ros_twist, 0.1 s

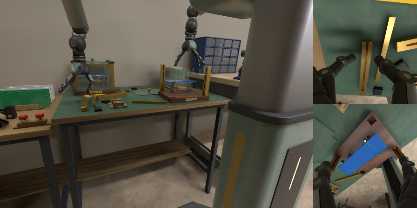R 564 -215 987, -9 9 -99, -69 -72 0, 126, tips 0 -76 145, 23 102 129, 0 74 147, -23 102 129. L 595 417 843, 0 0 -100, 0 -100 0, 35, tips 0 27 145, 23 -103 129, 0 -25 146, -23 -99 132. Base. Camera -304 398 1027, 87 -40 -29, -41 -91 3

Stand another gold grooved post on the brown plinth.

right_twist: {linear: {x: 0.000, y: 0.000, z: 0.000}, angular: {x: 0.00, y: 0.00, z: 0.00}}
right_gripper: {position: 0.126}
right_thumb: {thumb_x: 0.000, thumb_y: 0.000, thumb_z: 0.000}
right_index: {index_x: 0.000, index_y: 0.000, index_z: 0.000}
right_middle: {middle_x: 0.000, middle_y: 0.000, middle_z: 0.000}
right_ring: {ring_x: 0.000, ring_y: 0.000, ring_z: 0.000}
left_twist: {linear: {x: 0.033, y: -0.016, z: -0.050}, angular: {x: 0.00, y: 0.00, z: 0.00}}
left_gripper: {position: 0.034}
left_thumb: {thumb_x: 0.000, thumb_y: 0.000, thumb_z: 0.000}
left_index: {index_x: 0.000, index_y: 0.000, index_z: 0.000}
left_middle: {middle_x: 0.000, middle_y: 0.000, middle_z: 0.000}
left_ring: {ring_x: 0.000, ring_y: 0.000, ring_z: 0.000}
cmd_vel: {linear: {x: 0.000, y: 0.000}, angular: {z: 0.00}}
